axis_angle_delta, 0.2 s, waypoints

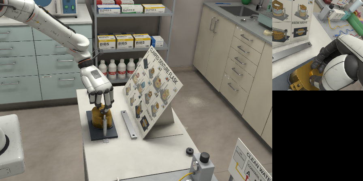R 536 79 99, 0 -2 -100, 36 -93 1, 16, tips 21 47 176, 33 84 178, 8 84 178, -15 60 79, -31 60 72. Base. Camera 225 -909 824, 37 77 -52, 91 -40 6

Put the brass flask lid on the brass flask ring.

position: 0.0 0.0 -0.1; gripper: 1.9; thumb: 0.0 -0.2 0.0; index: 0.0 0.3 0.0; middle: 0.0 0.3 0.0; ring: 0.0 0.0 0.0; little: 0.1 0.0 0.0
base: 0.0 0.0 0.0
